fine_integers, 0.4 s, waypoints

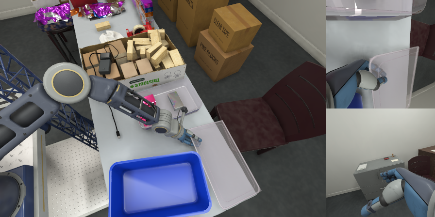R 647 72 415, 39 78 -49, 89 -46 -3, 81, tips 13 -10 103, 18 89 104, 3 90 105, -11 90 102. L 225 810 46, 66 73 -18, 22 4 98, 0, tips 14 -40 102, 18 -51 105, 1 -47 105, -11 -44 102. Camera 340 593 718, -43 17 -89, 37 93 0
64680,7181,41509,-19968,-11849,-11425,8060,1251,-1033,10330,1776,8897,10428,329,8961,10529,-1056,8988,10219,22486,80970,4627,9088,19522,17215,0,1376,-3971,10199,1845,-5064,10456,110,-4657,10456,-1083,-4434,10208

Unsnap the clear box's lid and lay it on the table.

64691,7134,41466,-19970,-11838,-11426,8060,1251,-1032,10330,1776,8897,10428,329,8961,10529,-1056,8988,10219,22949,81007,3227,9696,22183,14025,0,1448,-6437,8702,1677,-3522,9804,412,-3542,9855,-1039,-4370,10135
